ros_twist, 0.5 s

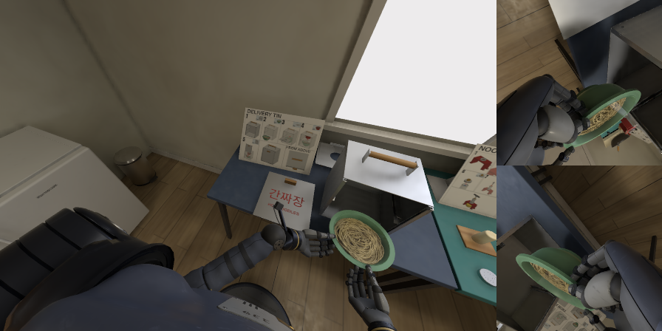R 360 -248 154, 96 26 12, 15 -7 -99, 0, tips 16 39 124, 23 54 125, 4 53 125, -12 49 120, -27 51 109. L 413 -139 152, 41 -90 12, -15 7 99, 0, tips 17 -39 124, 22 -55 126, 3 -52 124, -12 -49 120, -27 -50 109. Base. Head 25 48. Camera 122 32 734, 60 28 -75, 43 -90 0

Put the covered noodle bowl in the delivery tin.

right_twist: {linear: {x: -0.003, y: -0.030, z: 0.000}, angular: {x: 0.02, y: -0.01, z: -0.07}}
right_gripper: {position: 0.000}
right_thumb: {thumb_x: 0.000, thumb_y: 0.000, thumb_z: 0.000}
right_index: {index_x: 0.000, index_y: -0.008, index_z: -0.003}
right_middle: {middle_x: 0.000, middle_y: 0.000, middle_z: 0.000}
right_ring: {ring_x: 0.001, ring_y: -0.002, ring_z: -0.001}
right_little: {little_x: 0.000, little_y: 0.000, little_z: 0.000}
left_twist: {linear: {x: 0.004, y: -0.033, z: 0.001}, angular: {x: -0.01, y: 0.00, z: -0.07}}
left_gripper: {position: 0.000}
left_thumb: {thumb_x: -0.002, thumb_y: 0.001, thumb_z: 0.002}
left_index: {index_x: -0.001, index_y: 0.002, index_z: 0.000}
left_middle: {middle_x: 0.000, middle_y: 0.000, middle_z: 0.000}
left_ring: {ring_x: 0.000, ring_y: 0.000, ring_z: 0.000}
left_little: {little_x: 0.000, little_y: 0.000, little_z: 0.000}
cmd_vel: {linear: {x: 0.000, y: 0.000}, angular: {z: 0.000}}
head: {pan: 0.00, tilt: 0.00}
